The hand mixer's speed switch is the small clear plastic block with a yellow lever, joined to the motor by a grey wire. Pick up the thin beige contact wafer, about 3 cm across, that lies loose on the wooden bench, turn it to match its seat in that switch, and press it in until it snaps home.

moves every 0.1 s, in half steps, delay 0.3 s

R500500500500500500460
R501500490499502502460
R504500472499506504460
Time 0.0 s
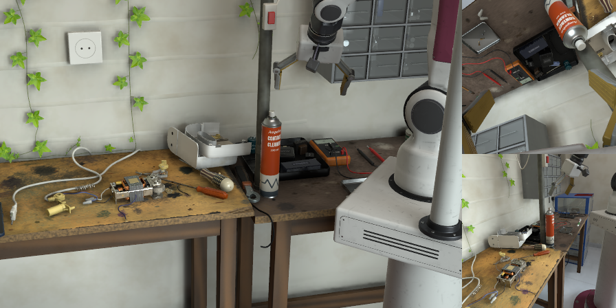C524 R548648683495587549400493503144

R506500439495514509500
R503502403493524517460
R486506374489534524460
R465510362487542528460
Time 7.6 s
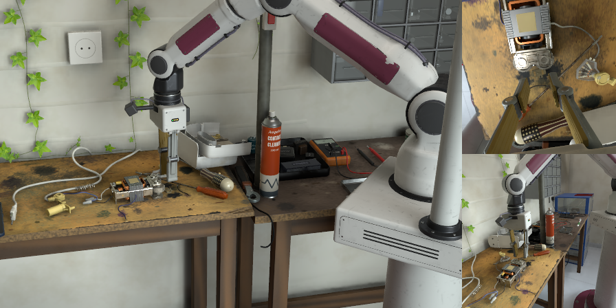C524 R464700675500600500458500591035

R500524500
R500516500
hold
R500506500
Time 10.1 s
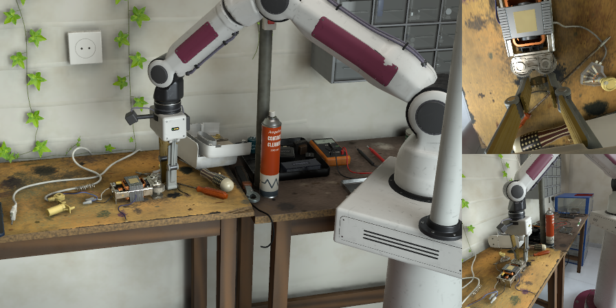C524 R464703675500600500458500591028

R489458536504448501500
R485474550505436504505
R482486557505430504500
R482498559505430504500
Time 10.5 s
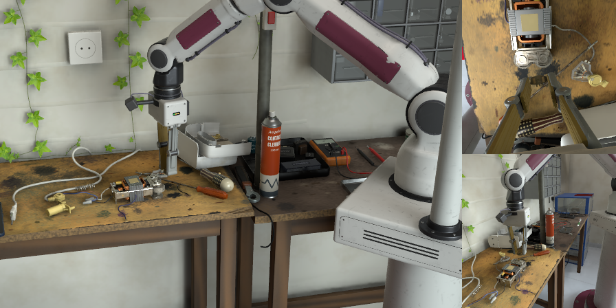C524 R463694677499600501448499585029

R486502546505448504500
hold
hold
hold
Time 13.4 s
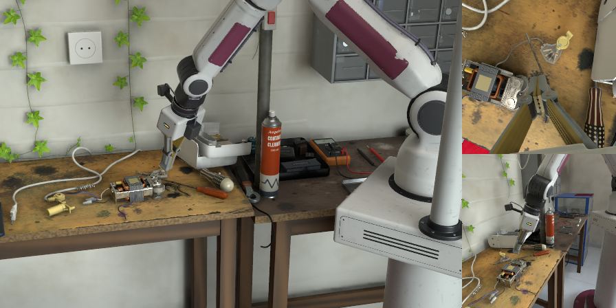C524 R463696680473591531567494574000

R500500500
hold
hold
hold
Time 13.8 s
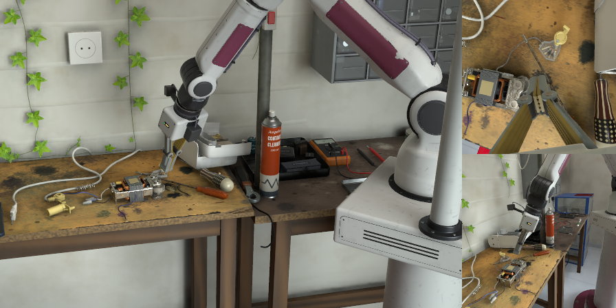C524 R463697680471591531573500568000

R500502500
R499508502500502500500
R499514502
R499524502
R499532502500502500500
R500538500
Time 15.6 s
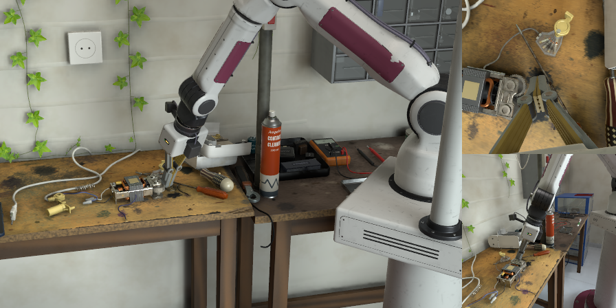C524 R463707679471591531574500567000

R519506466485494487500
R519506464486486485500
R518506462484478485500
R517506464486466485500
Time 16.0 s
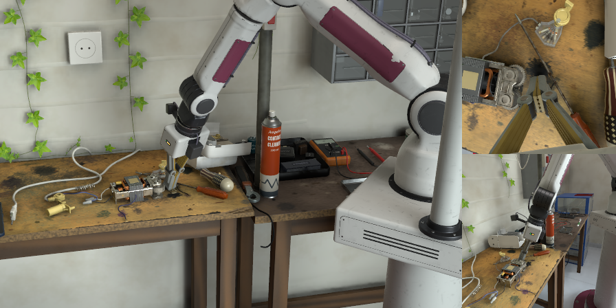C524 R465707676475592529574500567000

R517506465487456488500
R521506467492446491500
R525504468495440494500
R529506467497438497500
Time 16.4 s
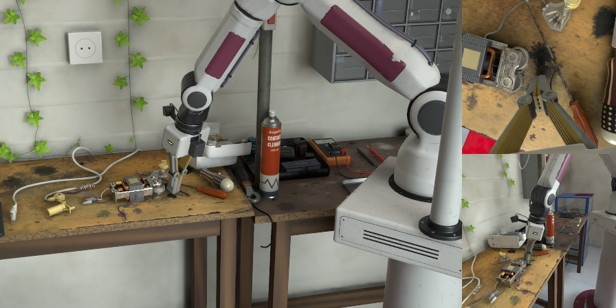C524 R467707671479596519566499575000

R530504470499438498500
R527500475500448500500
R520488483500464500500
R511480491
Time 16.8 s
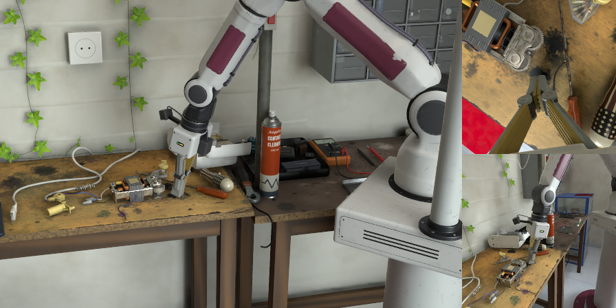C524 R471707666478597510541500591000

hold
hold
R500494500
hold
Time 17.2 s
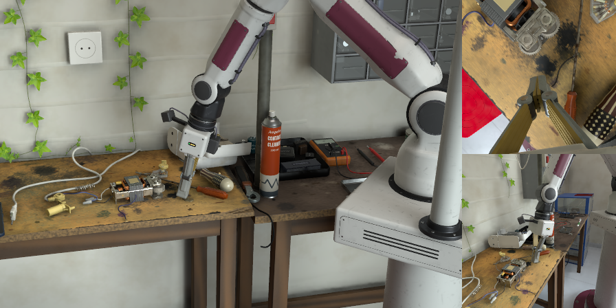C524 R473706664476597506523500597000

hold
hold
R502490501503494497537
R502482501508484494500
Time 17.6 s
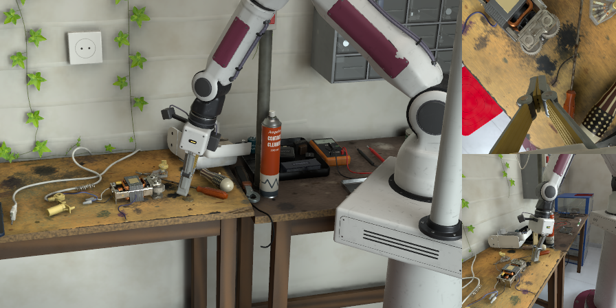C524 R473705664476597506522500597000

R502476501519464487500
R504478499527446479500
R504482499534430471500
R506486500538422464500
R506488502540416460500
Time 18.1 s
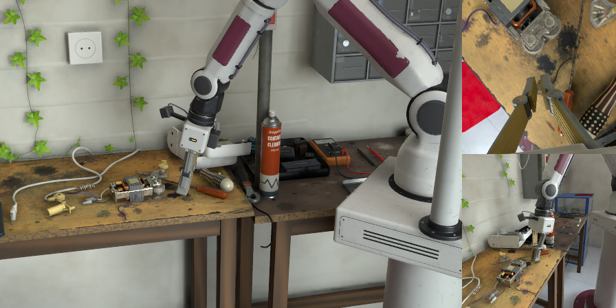C524 R474703664478597507516497599021

R506492502538414457500
R506492502535414454500
R506496502532416449500
R506498502527416446500
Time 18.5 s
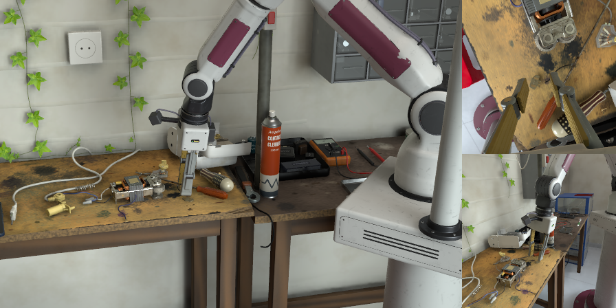C524 R474701663487598516483482597037

R504500501526418443500
R504502501521424444500
R504504499518432447500
R504506499513448458500
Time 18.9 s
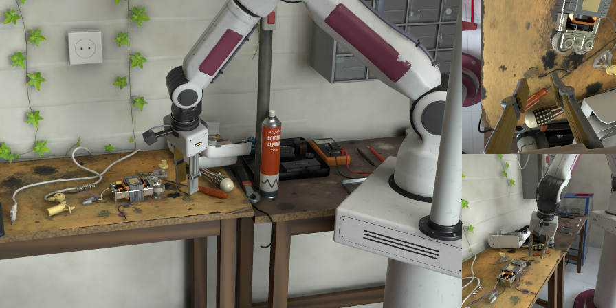C524 R476700663502595533434477571037

R502508499509464469500
R502508499503478482500
hold
R502502501501496496500
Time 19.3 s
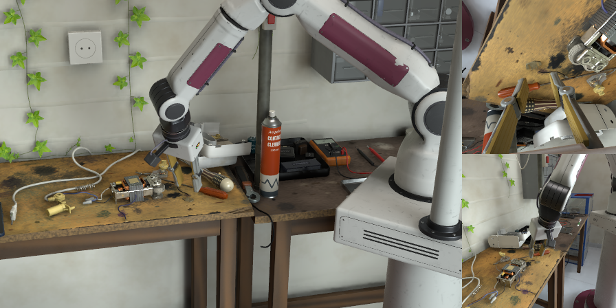C524 R476700664513589544408493540037

hold
R500500500
hold
hold
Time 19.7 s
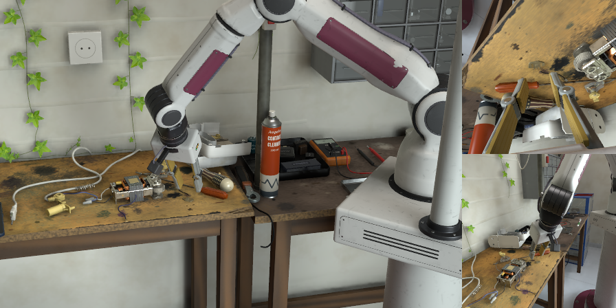C524 R476701663515587547405500531037

R499506502500502500500
R499514502500506500500
R501522502500508500500
R501526502500508500500
R499526502500506500500
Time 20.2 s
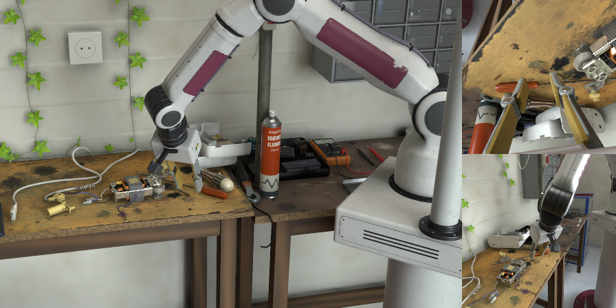C524 R476701663515587548405500531037

R500524500
R500520500
R500516500
hold
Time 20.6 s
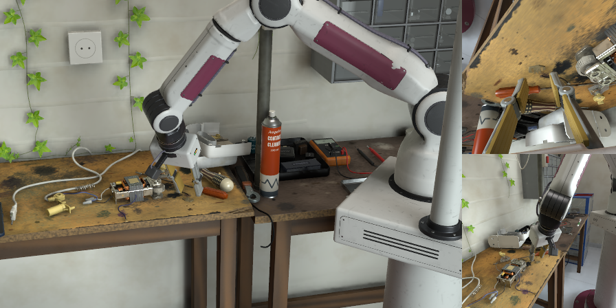C524 R476704664517587547406500535037

hold
R500504500
hold
hold
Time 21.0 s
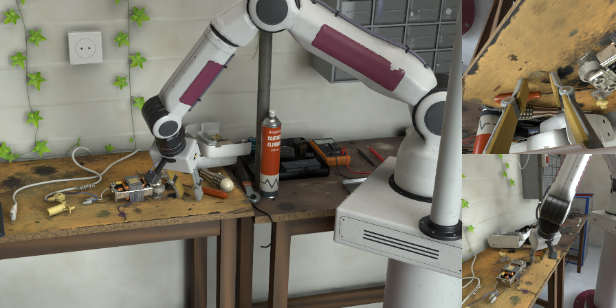C524 R476707664518587547406500535037

R500504500500500500490
R500504500500500500490
R500504500500500500490
R500504500500500500490
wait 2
R502504501500500500495
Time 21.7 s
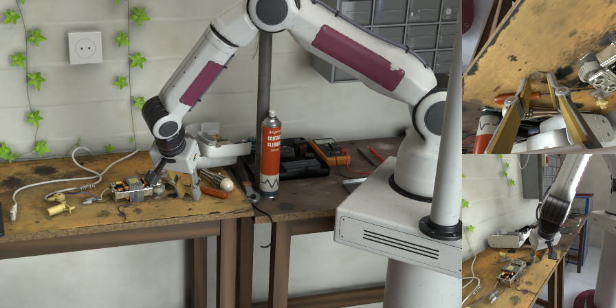C524 R476707664518586547406500535028

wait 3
R500500500
R500496500
R500488500
R500478500
R500474500
hold
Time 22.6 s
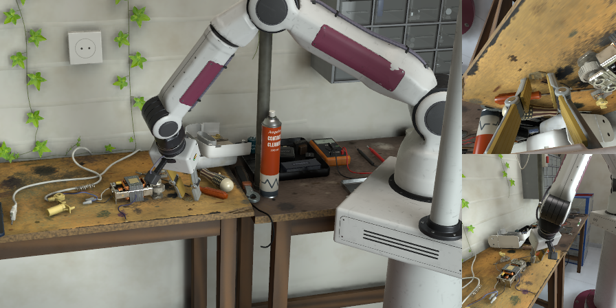C524 R476707664518586547406500535028

hold
hold
hold
R499488502
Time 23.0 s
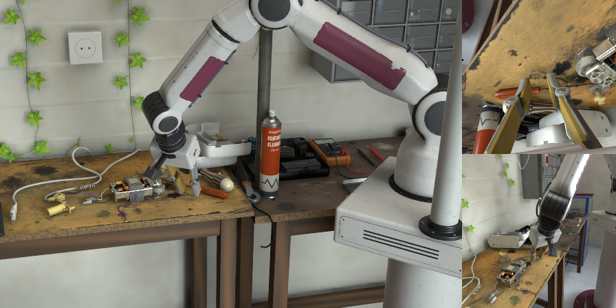C524 R476704664517586547406500535028

R496476505
R484456518499496502500
R469446532499490502500
R451446552499480502500
R438458567498472499500
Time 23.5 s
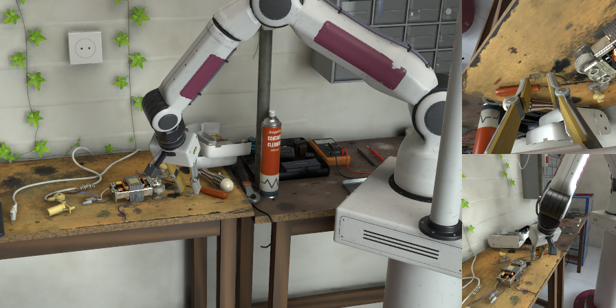C524 R476702664518586547406500535028

R430474577501468498500
R425488582501466498500
R428498576502470501500
R437506570502476501500
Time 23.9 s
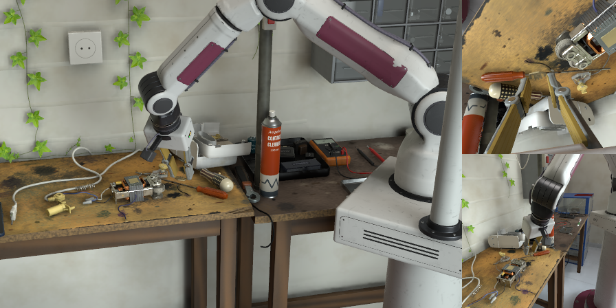C524 R471695670514587548404500528028

R450508554501484502500
R465508539501490502500
R478506523
hold
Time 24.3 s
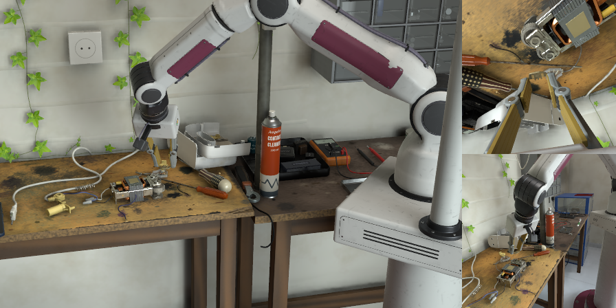C524 R460694681507587549401501513028

hold
hold
hold
R502506515
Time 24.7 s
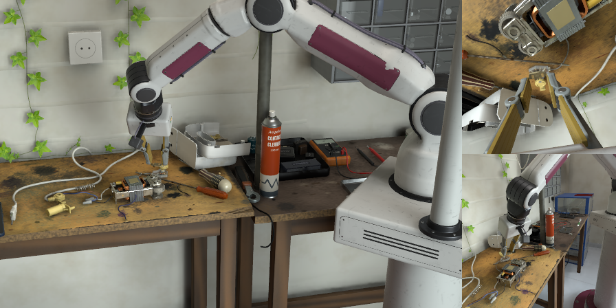C524 R456695686504587550400500509028

R503512530
R507520546
R507526552
R505530545
